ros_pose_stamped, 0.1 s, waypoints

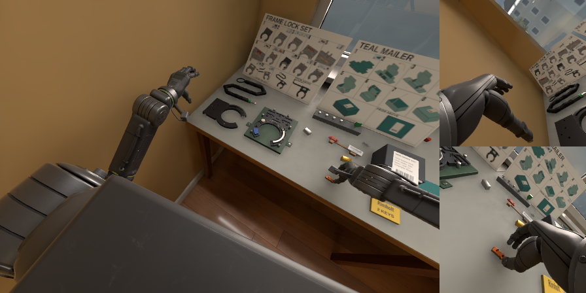R 488 -276 815, 0 1 -100, 96 -28 0, 24, tips 13 21 104, 20 58 105, 5 58 105, -8 34 56, -18 33 50. L 520 311 998, 70 0 -71, -71 -1 -70, 81, tips 13 10 103, 18 -89 104, 3 -90 105, -11 -90 102, -24 -88 86. Base. Camera 116 28 1365, 49 22 -84, 40 -91 0
right_pose: {position: {x: 0.4885, y: -0.2757, z: 0.8146}, orientation: {x: -0.799, y: -0.601, z: -0.002, w: 0.004}}
right_gripper: {position: 0.0243}
right_thumb: {thumb_x: 0.0127, thumb_y: 0.0209, thumb_z: 0.1043}
right_index: {index_x: 0.0201, index_y: 0.0576, index_z: 0.1053}
right_middle: {middle_x: 0.0052, middle_y: 0.0580, middle_z: 0.1048}
right_ring: {ring_x: -0.0081, ring_y: 0.0343, ring_z: 0.0555}
right_little: {little_x: -0.0181, little_y: 0.0327, little_z: 0.0503}
left_pose: {position: {x: 0.5205, y: 0.3109, z: 0.9976}, orientation: {x: -0.656, y: 0.652, z: -0.270, w: 0.268}}
left_gripper: {position: 0.0806}
left_thumb: {thumb_x: 0.0126, thumb_y: 0.0104, thumb_z: 0.1033}
left_index: {index_x: 0.0177, index_y: -0.0891, index_z: 0.1042}
left_middle: {middle_x: 0.0033, middle_y: -0.0896, middle_z: 0.1052}
left_ring: {ring_x: -0.0105, ring_y: -0.0901, ring_z: 0.1021}
left_little: {little_x: -0.0237, little_y: -0.0879, little_z: 0.0857}
base: {forward: 0.0000, left: 0.0000, turn_left: 0.000}

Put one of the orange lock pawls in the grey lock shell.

right_pose: {position: {x: 0.4893, y: -0.2684, z: 0.8089}, orientation: {x: -0.799, y: -0.601, z: -0.002, w: 0.004}}
right_gripper: {position: 0.0240}
right_thumb: {thumb_x: 0.0129, thumb_y: 0.0204, thumb_z: 0.1043}
right_middle: {middle_x: 0.0052, middle_y: 0.0581, middle_z: 0.1047}
right_ring: {ring_x: -0.0081, ring_y: 0.0343, ring_z: 0.0556}
right_little: {little_x: -0.0173, little_y: 0.0323, little_z: 0.0498}
left_pose: {position: {x: 0.5205, y: 0.3113, z: 0.9974}, orientation: {x: -0.656, y: 0.652, z: -0.270, w: 0.268}}
base: {forward: -0.0004, left: 0.0007, turn_left: 0.000}
